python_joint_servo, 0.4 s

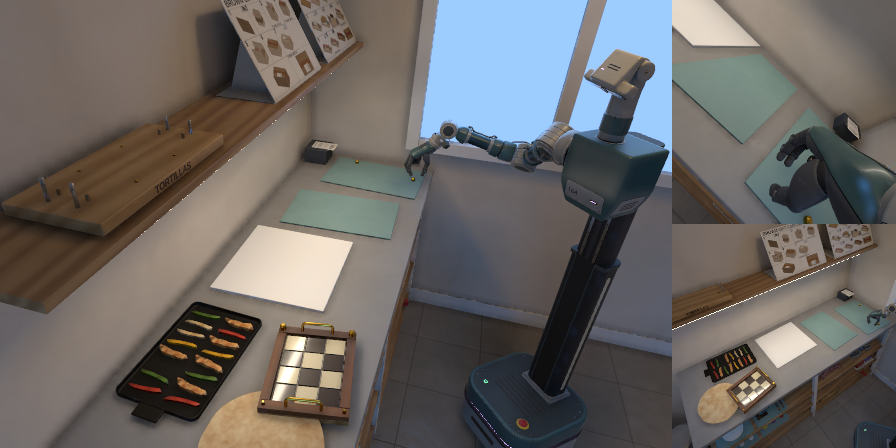R joints -42 42 68 94 65 -67 -13, 226 -669 123, 1 1 -100, 87 -49 1, 32, tips 14 24 125, 24 70 126, 6 70 126, -10 40 66, -21 39 59. Torso joints 797. Base. Camera 1312 843 1009, -36 -76 -53, -91 41 3
arm.servo_j([-0.735, 0.732, 1.183, 1.636, 1.130, -1.177, -0.227])
arm.gripper.move(0.032)
arm.move_thumb(0.014, 0.024, 0.125)
arm.move_index(0.024, 0.070, 0.126)
arm.move_middle(0.006, 0.070, 0.126)
arm.move_ring(-0.010, 0.040, 0.066)
arm.move_little(-0.021, 0.039, 0.059)
torso.move(0.797)
base.move(0.000, 0.000, 0.000)

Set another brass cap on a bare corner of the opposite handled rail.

arm.servo_j([-0.734, 0.735, 1.180, 1.633, 1.128, -1.176, -0.226])
arm.gripper.move(0.031)
arm.move_thumb(0.015, 0.024, 0.125)
arm.move_ring(-0.010, 0.040, 0.065)
base.move(-0.040, 0.004, -0.128)
